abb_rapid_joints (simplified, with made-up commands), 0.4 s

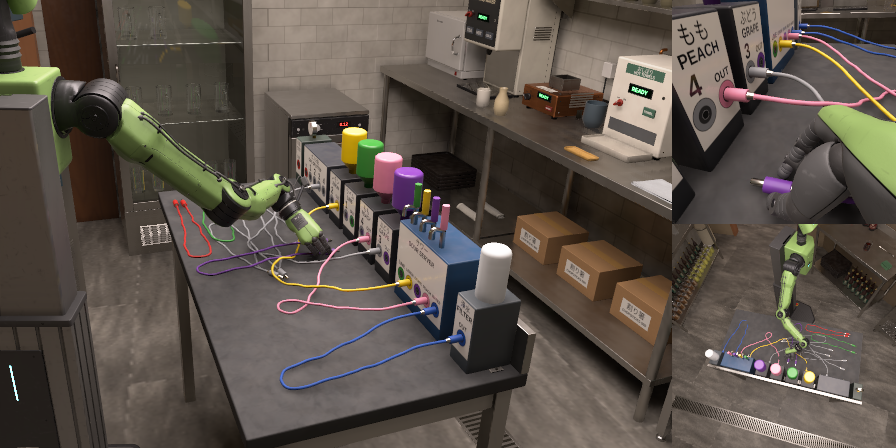R joints 7 45 66 -96 160, 321 -662 14, 17 -55 -82, -96 -29 -1, 8, tips 15 31 124, 16 64 125, 6 43 74, -10 40 66. Torso joints 778. Base. Camera -1276 -561 845, 90 -7 -42, -6 -100 4
MoveAbsJ [6.9,45.3,65.5,-96.5,159.8], v10, fine, tool0;
g_MoveTo 7.8;
Set_thumb [15.4,30.8,123.9];
Set_index [15.5,63.8,125.5];
Set_middle [6.3,43.4,73.8];
Set_ring [-10.0,40.1,65.9];
Set_torso [778.0];
Set_base [0.0,0.0,0.0];

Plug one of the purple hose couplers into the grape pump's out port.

MoveAbsJ [7.1,45.2,65.2,-96.2,159.7], v10, fine, tool0;
g_MoveTo 0.7;
Set_thumb [14.4,34.6,124.0];
Set_index [15.6,57.5,125.6];
Set_middle [6.2,43.4,74.0];
Set_ring [-10.0,40.1,65.2];
